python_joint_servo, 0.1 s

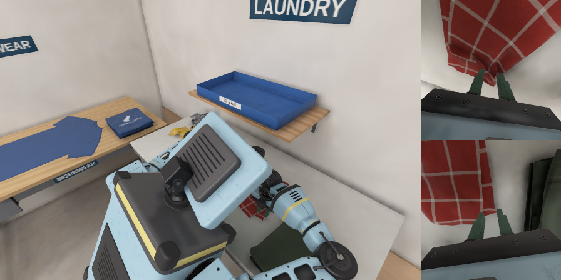R joints 120 27 -84 105 -90 93 71, 480 -75 43, 0 4 -100, 12 -99 -4, 27. L joints 126 17 -92 84 72 -80 -96, 633 52 56, 39 0 -92, -24 97 -10, 29. Torso joints 320. Base. Camera -9 -390 860, 47 65 -59, 79 -62 -6
right.servo_j([2.095, 0.473, -1.459, 1.839, -1.576, 1.628, 1.240])
right.gripper.move(0.027)
left.servo_j([2.203, 0.303, -1.611, 1.471, 1.262, -1.403, -1.680])
left.gripper.move(0.029)
torso.move(0.320)
base.move(0.000, 0.000, 0.000)

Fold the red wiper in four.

right.servo_j([2.095, 0.464, -1.459, 1.832, -1.577, 1.629, 1.232])
left.servo_j([2.203, 0.316, -1.611, 1.483, 1.261, -1.403, -1.680])
base.move(0.000, 0.001, -0.004)
